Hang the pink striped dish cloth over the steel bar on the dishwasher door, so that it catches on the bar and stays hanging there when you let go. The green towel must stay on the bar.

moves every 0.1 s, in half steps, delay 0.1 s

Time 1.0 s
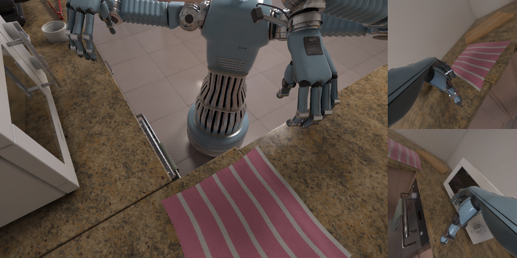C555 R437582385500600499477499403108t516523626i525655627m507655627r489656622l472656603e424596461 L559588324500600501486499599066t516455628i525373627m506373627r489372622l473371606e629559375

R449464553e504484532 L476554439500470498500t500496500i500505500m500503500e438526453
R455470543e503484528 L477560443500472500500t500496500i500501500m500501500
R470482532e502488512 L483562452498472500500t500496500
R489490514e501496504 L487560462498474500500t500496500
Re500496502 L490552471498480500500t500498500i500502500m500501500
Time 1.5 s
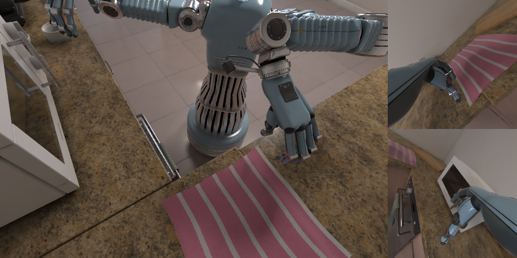C555 R426574397500600500477500403108t516523626i525655627m507655627r489656622l472656603e424593468 L554602310500600501462499593057t516449628i525376627m506375627r489375622l473372606e612564365

L494540481498486500500t500493500i500506500m500503500
L496522491498492500500t500499500i500501500m500501500
L499510496500496500500i500497500m500499500
hold
hold
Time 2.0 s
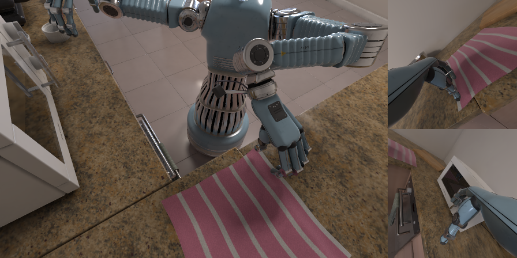C555 R426574397500600500477500403108t516523626i525655627m507655627r489656622l472656603e424593468 L552612305500600500451500587053t516446628i525377627m506376627r489375622l473372606e606569362

hold
hold
L500516500
L500532500
L498534500
L498526500
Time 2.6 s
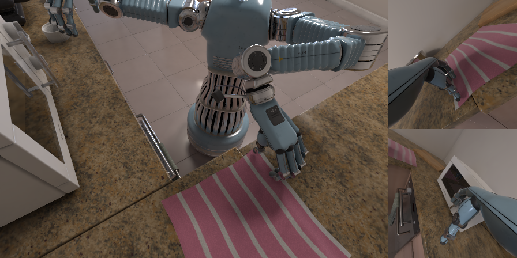C555 R426574397500600500477500403108t516523626i525655627m507655627r489656622l472656603e424593468 L552616305500600500451500587054t516446628i525376627m506376627r489375622l473372606e606570361

L500512500
hold
Lt500500499
hold
Lt500496499i500505500m500505500r500505500l500505500
Lt500495499
